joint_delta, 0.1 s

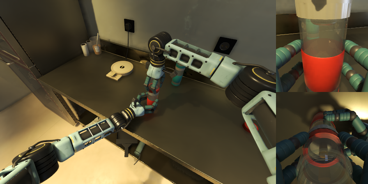R joints 87 25 -83 71 -95 95 86, 567 -128 167, 1 -1 -100, -77 64 -1, 37, tips 20 -24 130, 19 29 131, -19 32 131, -19 -28 131. L joints 42 15 -76 69 -139 -18 -84, 565 -121 73, 56 -83 1, -83 -56 0, 50, tips 19 34 131, 19 -32 131, -19 -32 131, -19 34 131. Torso joints 687. Base. Camera 134 -8 588, 69 -6 -72, -9 -100 0

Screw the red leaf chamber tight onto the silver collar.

R494498511495499507877486t499525489i500457477m500456480r500542479 L501498501498500506498485t500471492i503543481m502544479r502455479 B500500500
